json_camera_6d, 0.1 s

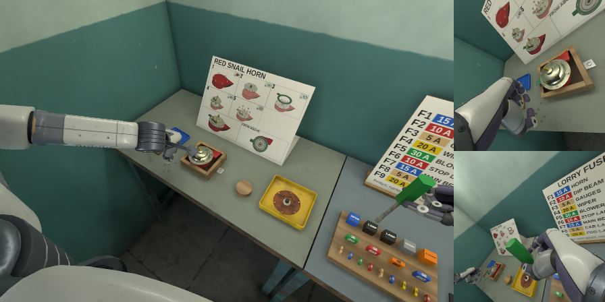R 374 95 432, -83 -13 54, 48 -65 59, 11, tips 15 29 124, 15 65 125, 7 45 63, -10 43 56, -22 42 51. L -189 17 739, -20 62 76, -22 73 -65, 6, tips 17 -32 107, 18 -62 108, 7 -43 74, -10 -41 66, -21 -39 60. Base. Head 24 48. Camera 646, 0 -67 -74
{"right": {"position": [0.374, 0.095, 0.432], "rotation": [-0.270, -0.749, -0.605, 0.481, -0.649, 0.589], "gripper": 0.011, "thumb": [0.015, 0.029, 0.124], "index": [0.015, 0.065, 0.125], "middle": [0.007, 0.045, 0.063], "ring": [-0.010, 0.043, 0.056], "little": [-0.022, 0.042, 0.051]}, "left": {"position": [-0.189, 0.017, 0.739], "rotation": [0.955, 0.297, 0.012, -0.218, 0.725, -0.653], "gripper": 0.006, "thumb": [0.017, -0.032, 0.107], "index": [0.018, -0.062, 0.108], "middle": [0.007, -0.043, 0.074], "ring": [-0.010, -0.041, 0.066], "little": [-0.021, -0.039, 0.060]}, "base": [0.000, 0.000, 0.000], "head": [0.420, 0.838]}

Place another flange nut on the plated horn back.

{"right": {"position": [0.375, 0.095, 0.433], "rotation": [-0.269, -0.749, -0.605, 0.481, -0.649, 0.590], "gripper": 0.000, "thumb": [0.016, 0.041, 0.121], "index": [0.017, 0.053, 0.122], "middle": [0.007, 0.045, 0.063], "ring": [-0.010, 0.043, 0.056], "little": [-0.022, 0.042, 0.050]}, "left": {"position": [-0.210, 0.041, 0.766], "rotation": [0.978, 0.114, 0.177, 0.034, 0.743, -0.669], "gripper": 0.005, "thumb": [0.017, -0.032, 0.107], "index": [0.018, -0.062, 0.108], "middle": [0.007, -0.043, 0.074], "ring": [-0.010, -0.040, 0.065], "little": [-0.021, -0.039, 0.060]}, "base": [0.000, 0.000, 0.000], "head": [0.418, 0.837]}
